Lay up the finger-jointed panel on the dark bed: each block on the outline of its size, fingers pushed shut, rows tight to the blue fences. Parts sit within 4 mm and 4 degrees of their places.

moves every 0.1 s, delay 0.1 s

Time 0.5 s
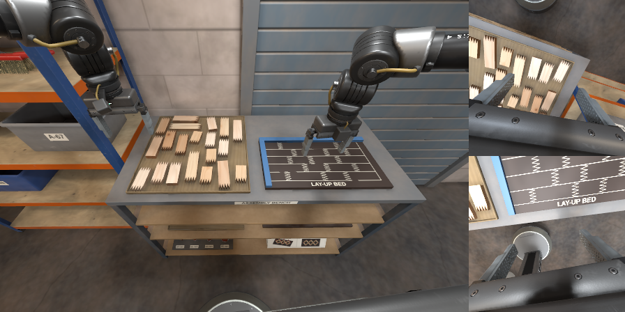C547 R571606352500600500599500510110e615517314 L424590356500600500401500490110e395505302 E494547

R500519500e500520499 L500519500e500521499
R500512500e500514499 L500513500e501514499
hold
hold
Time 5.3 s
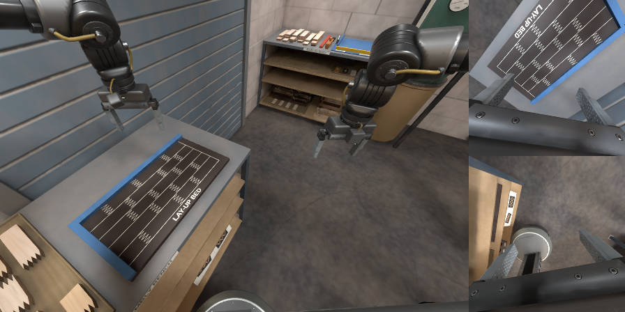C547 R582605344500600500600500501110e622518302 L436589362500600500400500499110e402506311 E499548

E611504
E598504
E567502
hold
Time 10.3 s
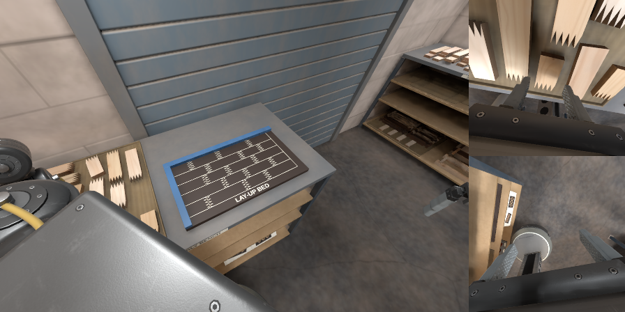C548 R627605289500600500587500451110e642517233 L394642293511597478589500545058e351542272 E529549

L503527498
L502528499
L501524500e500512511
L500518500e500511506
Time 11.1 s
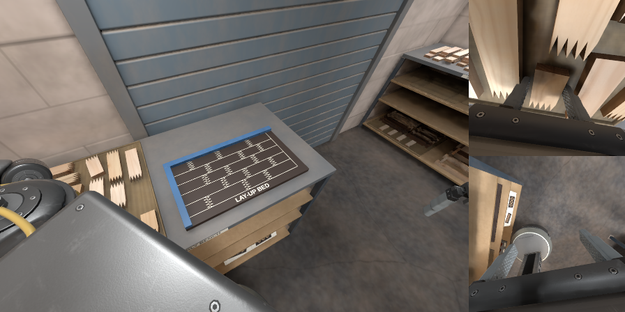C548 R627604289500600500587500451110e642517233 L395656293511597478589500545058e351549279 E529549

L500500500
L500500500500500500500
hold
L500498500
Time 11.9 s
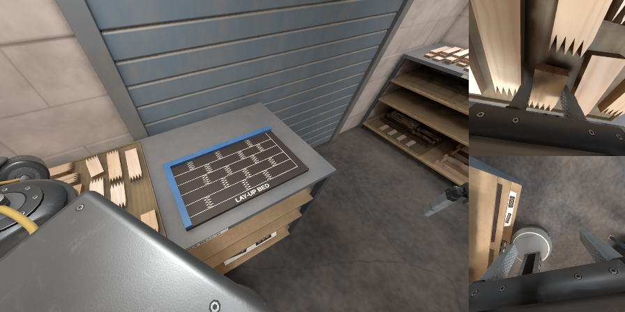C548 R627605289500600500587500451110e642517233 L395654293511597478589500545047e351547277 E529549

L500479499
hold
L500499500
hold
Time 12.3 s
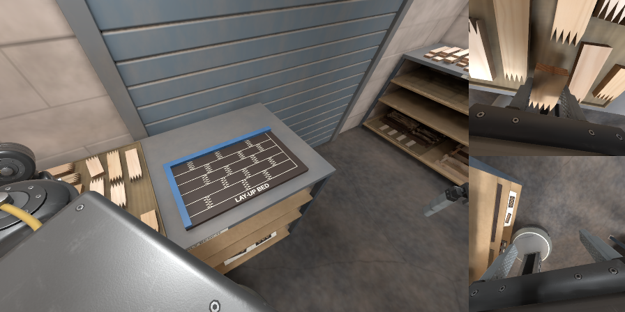C548 R627605289500600500587500451110e642517233 L395644293511597478589500545047e351543273 E529549

hold
L505500505500497500500
L509500511500493500500
L514500519500488500500
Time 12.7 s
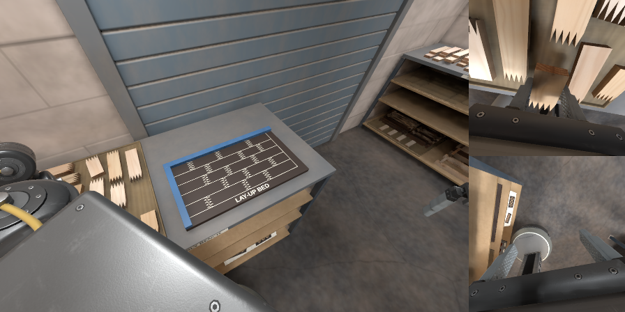C548 R627605289500600500587500451110e642517233 L395644293511597478589500545047e351543273 E529549

L517500525500485500500
L521500529500483500500e503510525
L523500531501482500500e504512525
L524500532501481500500
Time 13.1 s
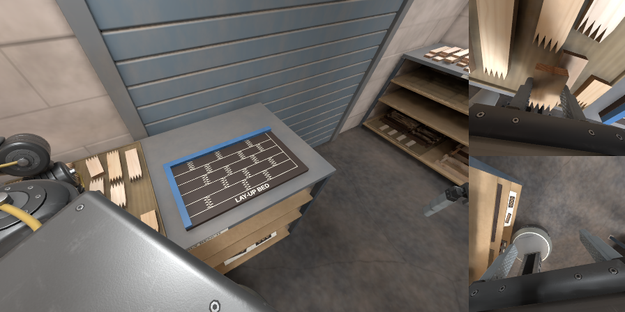C548 R627605289500600500587500451110e642517233 L402644302515597481578500562047e352546282 E529549

L523500531500480500500
L523500531500480499500
L524500532501480499500
L523499532500481500500
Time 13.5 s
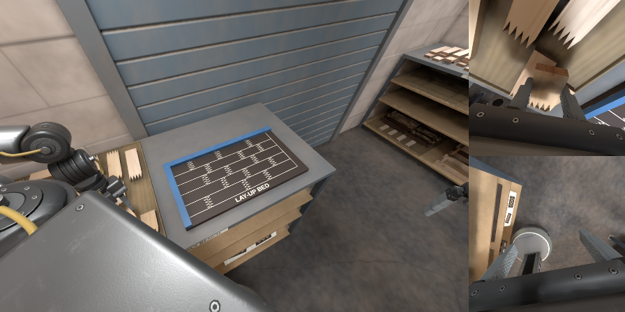C548 R627604289500600500587500451110e642517233 L411644313519597485561500579047e354549293 E529549

L524499532500480500500
L523500532500480500500
L524500532501480500500
L523499532500480500500
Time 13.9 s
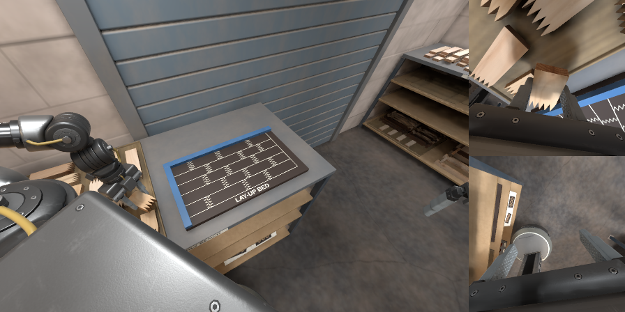C548 R627605289500600500587500451110e642517233 L422644328523597492534500594047e359551304 E529549

L523499531500481500500
L523500532500481500500
L524500532501480500500
L524500531500480500500
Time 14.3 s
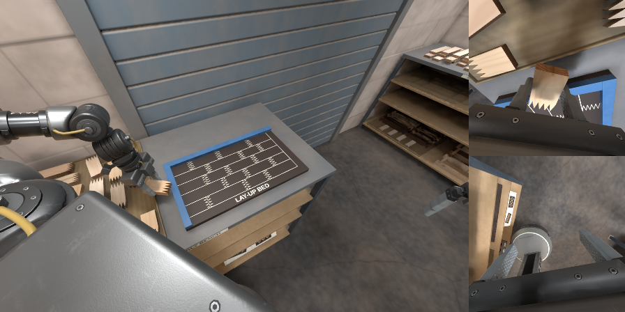C548 R627605289500600500587500451110e642517233 L431644341524597498507500600047e365554316 E529549

L523499531500480500500
L523499532500481500500e520503527
L523500531501481500500e521501526
L522500529501482500500
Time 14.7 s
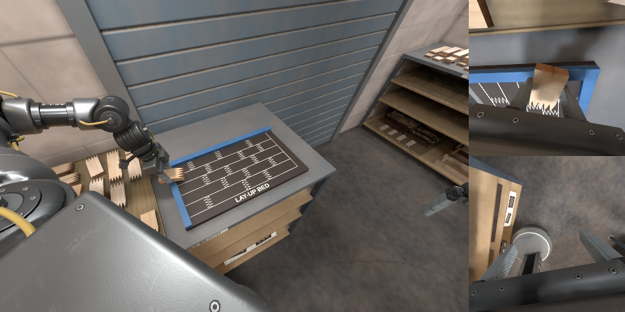C548 R627605289500600500587500451110e642517233 L441644354524597505479500598047e372556326 E529549

L519500525500484500500
L514499520500488500500
L510499514500491500500
L505500507
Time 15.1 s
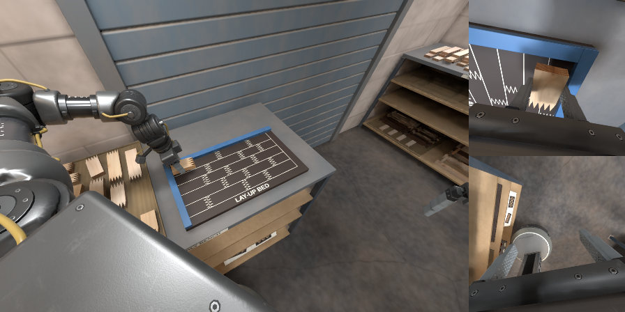C548 R627605289500600500587500451110e642517233 L449644364522597510458500591047e380556335 E529549

L502500502
L500500500501500500500
hold
hold
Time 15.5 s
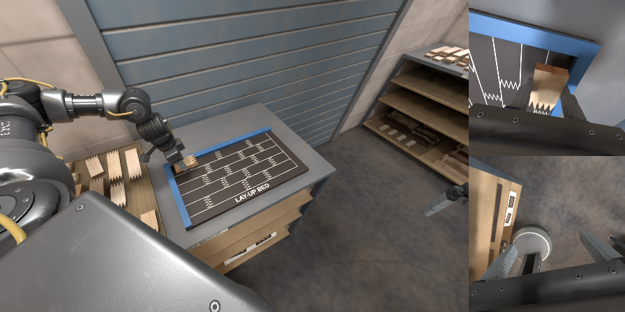C548 R627605289500600500587500451110e642517233 L450644366521597511454500589047e382557337 E529549

hold
L499506499499500500500
L498512498
L497517498
L496517498
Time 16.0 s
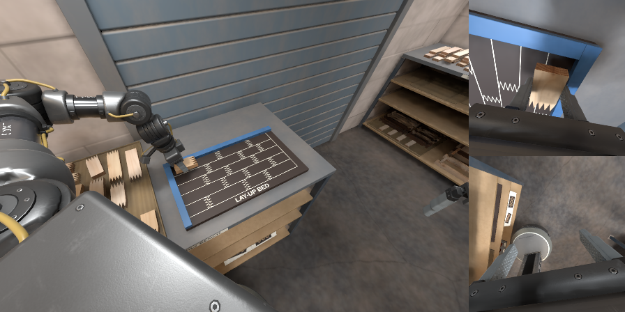C548 R627605289500600500587500451110e642517233 L450646366521597511454500589047e382558337 E529549

L495515497
L494511496
L493505496
L493501496
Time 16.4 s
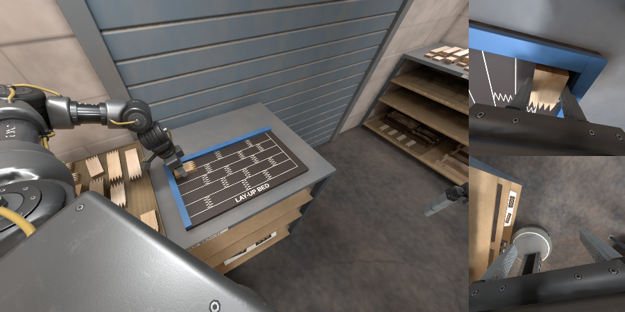C548 R627605289500600500587500451110e642517233 L448653365521597511454500589047e382560336 E529549

hold
L497501498
hold
hold
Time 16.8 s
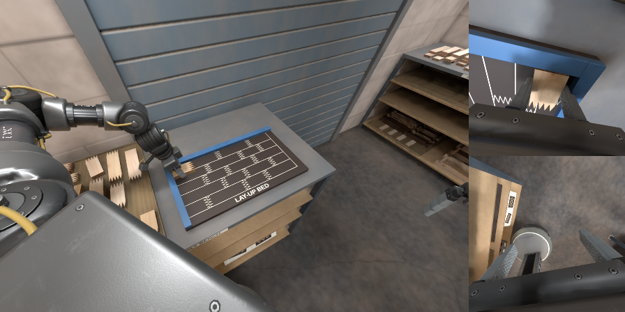C548 R627605289500600500587500451110e642517233 L446653364522597511454500589047e380559334 E529549

L498501499
L499501499500500500510
L499501499500500500507
hold
L499501499
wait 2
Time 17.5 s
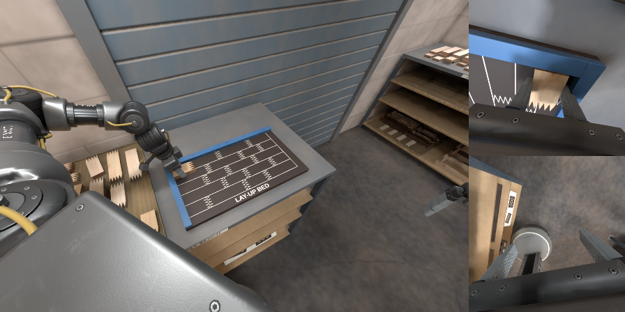C548 R627605289500600500587500451110e642517233 L447653364522597511454500589047e380560335 E529549

L500498500
L500490500
L499480499500501500500
L489476495500505501500
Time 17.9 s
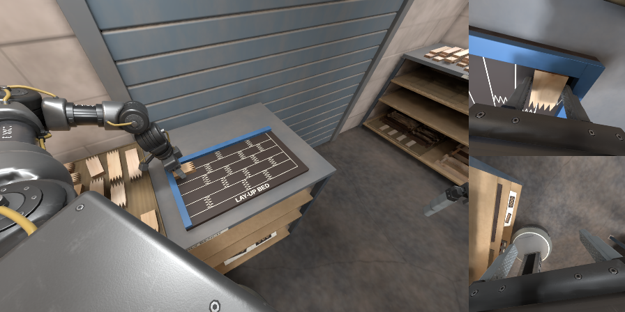C548 R627605289500600500587500451110e642517233 L447652364522597511454500589054e380559334 E529549

L478478491500509502504
L464486486499514502500
L456494483499518502500
L452499480499520503500
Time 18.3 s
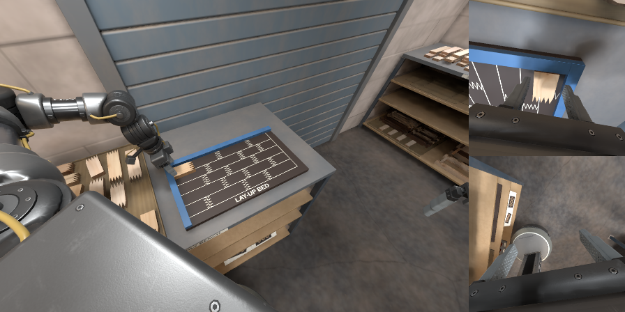C548 R627605289500600500587500451110e642517233 L440644362521597509462499592058e373556328 E529549

L452500480499520504500
L452500480499520504500
L452499481499520503500
L451499480500520503500
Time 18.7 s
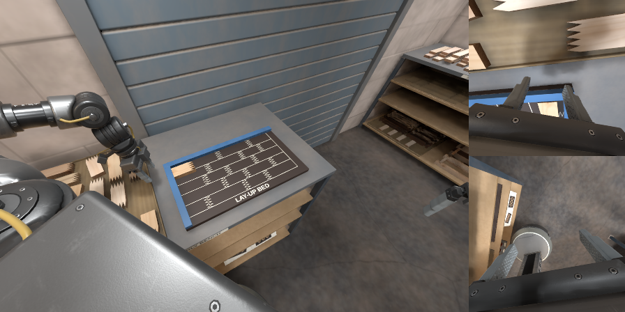C548 R627605289500600500587500451110e642517233 L419643353518598502492500600058e364553314 E529549

Re500499500 L451500480500520503500e485497467
L452500480501520504500
L452500480501521504500
L450500479501521504500
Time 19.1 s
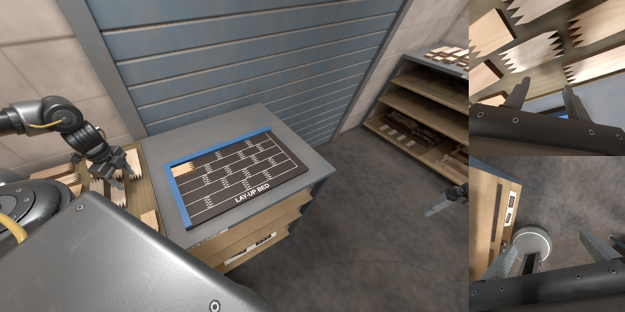C548 R627605289500600500587500451110e642517233 L399643345514599497520500598058e357551301 E529549

L451499480501520503500
L451499481501520503500e492494471
L451500480501521503500
L452500481502521503500
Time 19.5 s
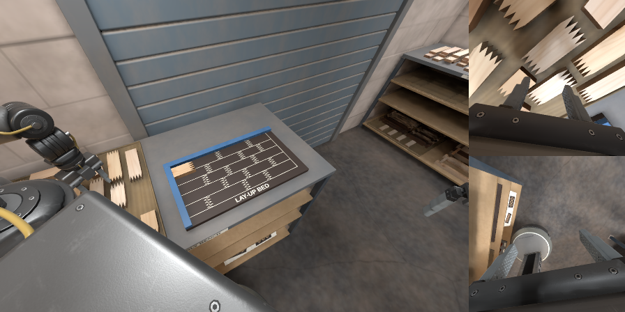C548 R627605289500600500587500451110e642517233 L378643337508600496547500588058e353548289 E529549

L451500480502521503500
L452499480502520503500
L452499480503520503500e498492476
L455499481503519502500e499493479
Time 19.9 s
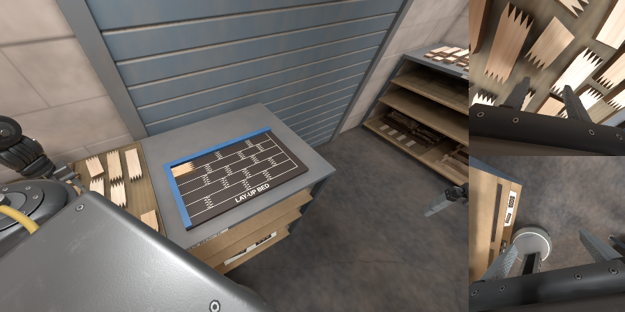C548 R627605289500600500587500451110e642517233 L359643329504600496570500571058e352544279 E529549

L460500484502517502500e499495482
L468500487502513502500e500495489
L478500491501509501500e500495493
L489500495501505501500e500498496
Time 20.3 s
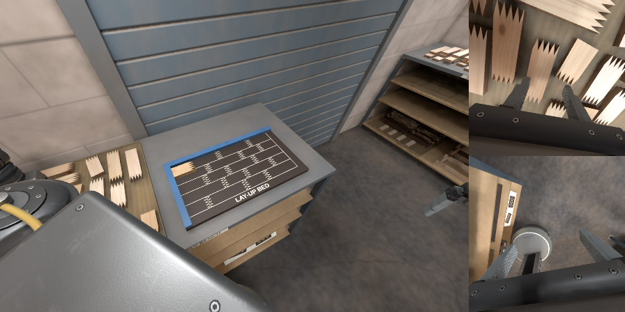C548 R627605289500600500587500451110e642517233 L342643323501600499585500553058e351542271 E529549

hold
L500499500
hold
hold
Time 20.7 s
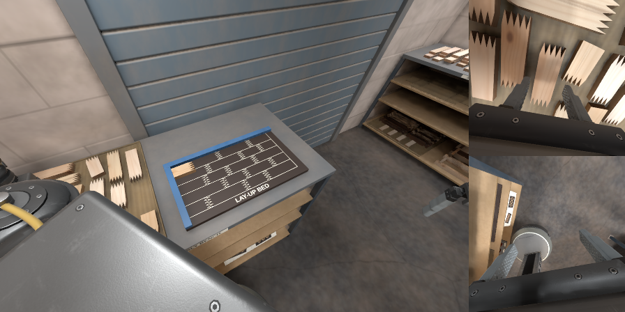C548 R627605289500600500587500451110e642517233 L339643321500600500587500549058e351541270 E529549

L504506494
L508511486
L512515479
L513517476
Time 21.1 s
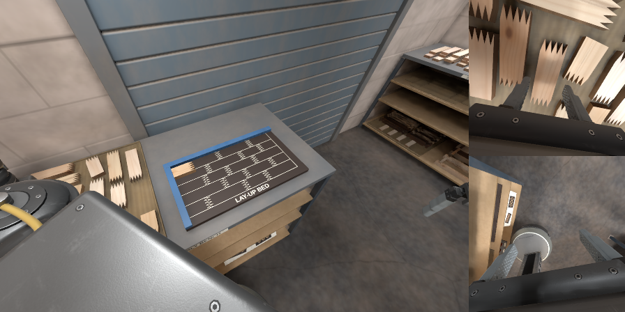C548 R627605289500600500587500451110e642517233 L341645319500600500587500549058e351542268 E529549

L510521481
L506523489
L502521496
L500516499e499510502
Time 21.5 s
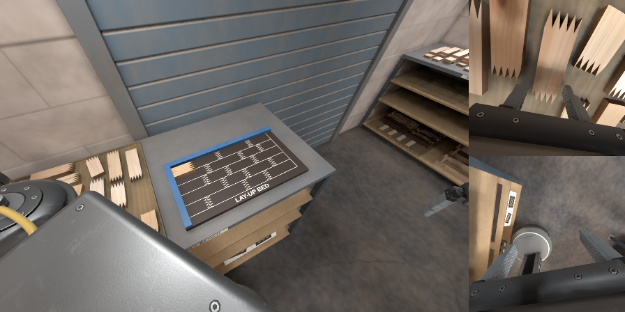C548 R627605289500600500587500451110e642517233 L345652312500600500587500549058e351545264 E529549

L500509500e500508503
Le500503501
hold
L500498500500500500475
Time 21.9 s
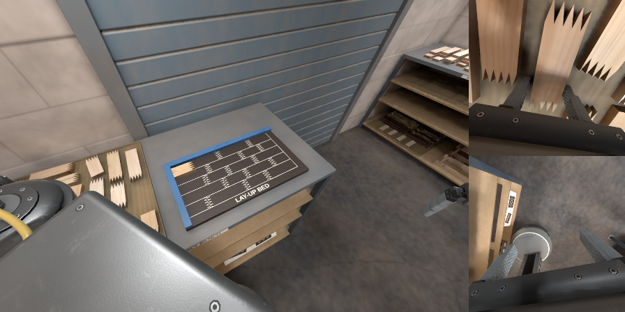C548 R627605289500600500587500451110e642517233 L345657311500600500587500549058e351547265 E529549

hold
hold
hold
L500498500
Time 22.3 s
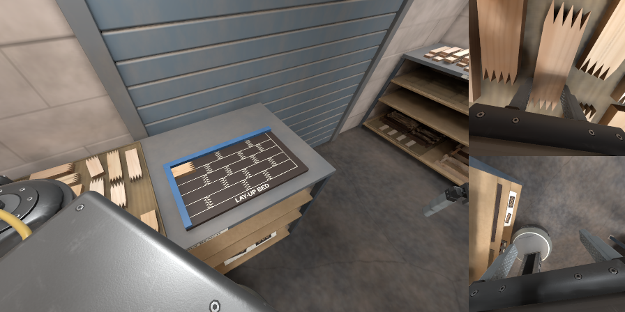C548 R627605289500600500587500451110e642517233 L345657311500600500587500549047e351547265 E529549

L501489500
L501479500
L500471499
L500469500e502485490
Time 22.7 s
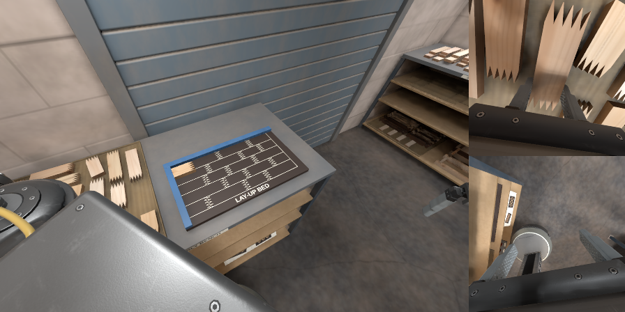C548 R627605289500600500587500451110e642517233 L345653311500600500587500549047e351545264 E529549

L500478499
hold
hold
hold
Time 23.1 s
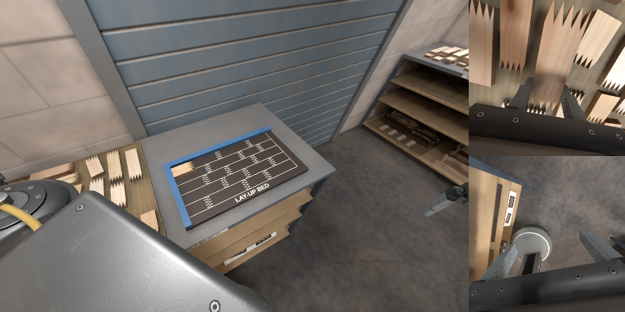C548 R627605289500600500587500451110e642517233 L345644311500600500587500549047e351540261 E529549

hold
L509500505500497500500
L519500510500494500500
L531500517500491500500
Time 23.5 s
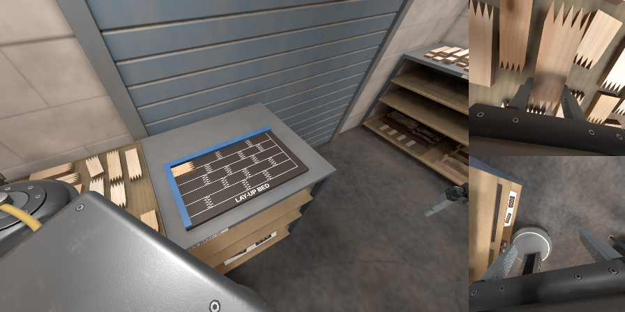C548 R627605289500600500587500451110e642517233 L346645312500600500587500550047e351541262 E529549

L539500521500488500500
L546500525500486500500e499510525
L549500526500485500500e500513530
L551499527500484500500
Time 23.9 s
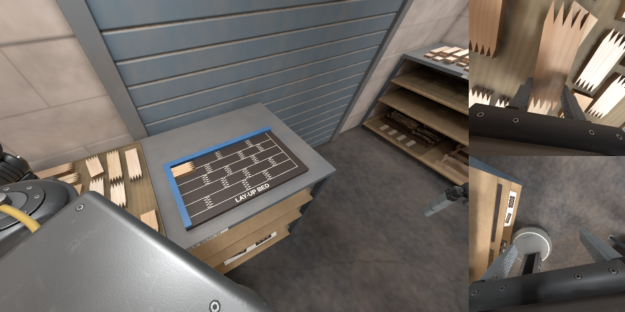C548 R627605289500600500587500451110e642517233 L358645318500600500579500561047e351543269 E529549

L551500527500484499500
L552500527500483499500
L551500527500483500500
L552500527500484500500
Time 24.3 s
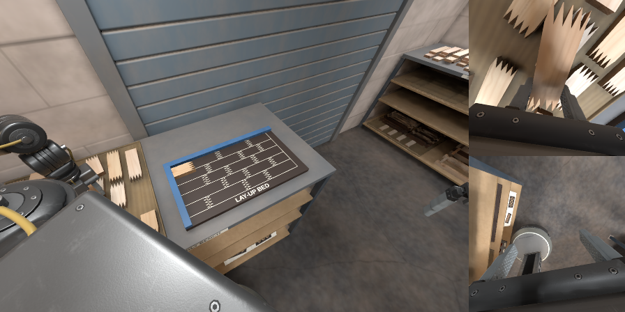C548 R627605289500600500587500451110e642517233 L379645329500600500564500577047e353547285 E529549

L551500527500484500500
L552499527500484500500
L551499527500484500500
L551500527500484500500
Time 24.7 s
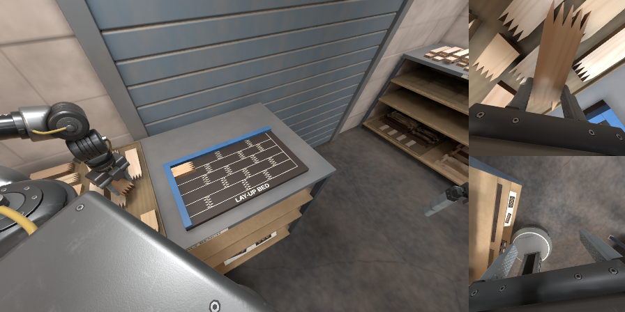C548 R627605289500600500587500451110e642517233 L400645340500600500544500590047e360551307 E529549

L551500527500483500500
L552500527500483500500e536508549
L552499528500483500500e540506546
L551499527500484500500e542502543
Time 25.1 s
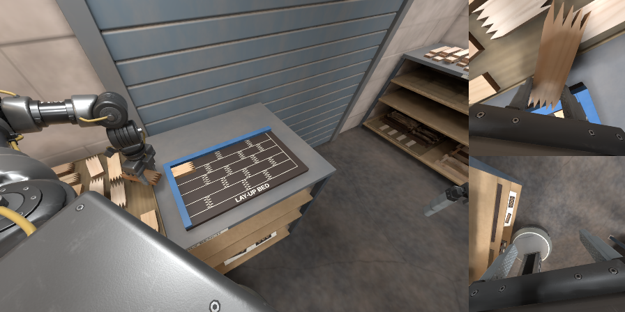C548 R627605289500600500587500451110e642517233 L424645352500600500520500598047e373556327 E529549

L551500526500484500500e543499539
L551500527501484500500e548493538
Re500500500 L552499527501484500500e551489535
L551499527500484500500e552489531
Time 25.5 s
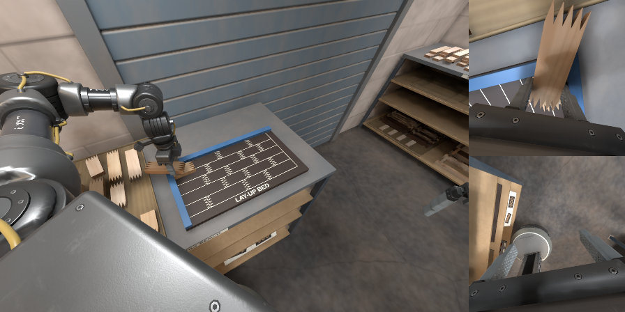C548 R627605289500600500587500451110e642517233 L442645362500600500500500600047e392555344 E529549

L550499527500484500500e552494527
L550500527501484500500e552499523
L550500526501484499500e550502519
L547500524500485499500e549497515
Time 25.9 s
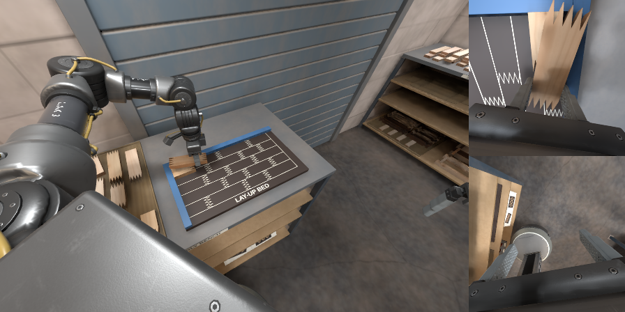C548 R627605289500600500587500451110e642517233 L465645374500600500475500597047e413553355 E529549

L542499522500487500500e548494512
L532499517501490500500e537496508
L523499512501493500500
L511500506500496500500
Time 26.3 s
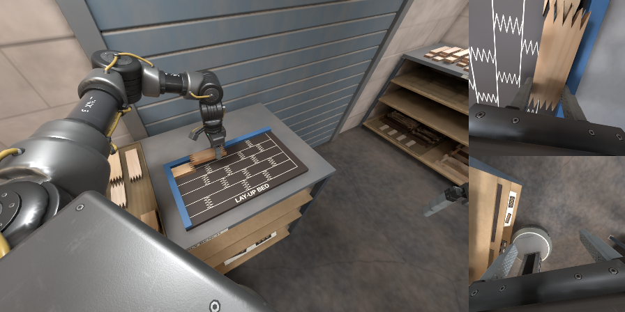C548 R627606289500600500587500451110e642518233 L482646383500600500457500590047e432553360 E529549

hold
hold
hold
hold
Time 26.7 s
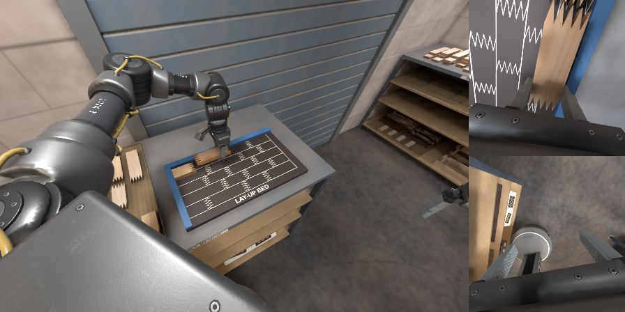C548 R627607289500600500587500451110e643518233 L485647385500600500454500589047e436554360 E529549

L499506499
L497514498
L496519498
L495518498
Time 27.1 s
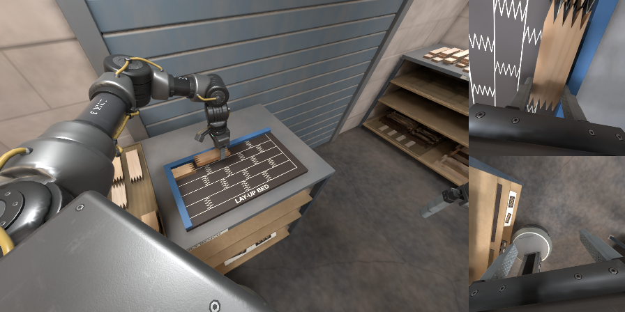C548 R627607289500600500587500451110e642518233 L485649384500600500454500589047e435555361 E529549

L493514496
L490508494
L488504493
L487501493
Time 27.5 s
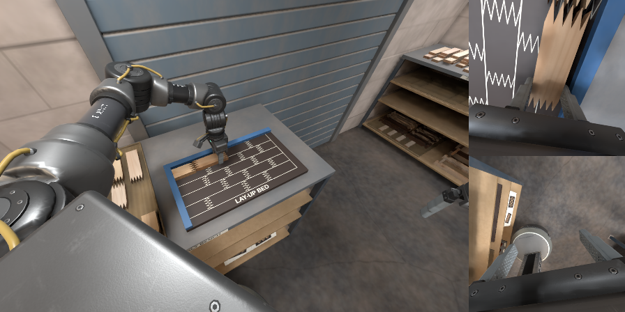C548 R627607289500600500587500451110e642518233 L483655383500600500454500589047e433559360 E529549

L487501493499500501500
L488501494499500502500
L488502495
L489501495
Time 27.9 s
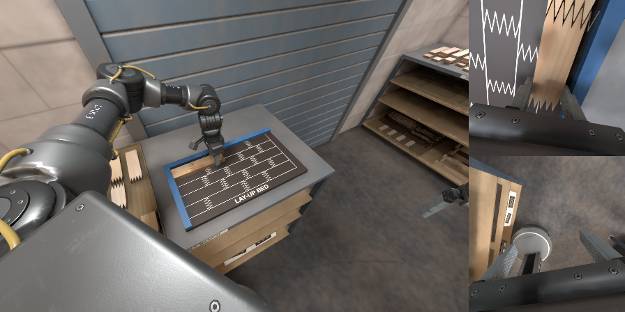C548 R627607289500600500587500451110e642518233 L479655381500600500454500589047e428559359 E529549

R497498499
hold
hold
L496501498499500501500
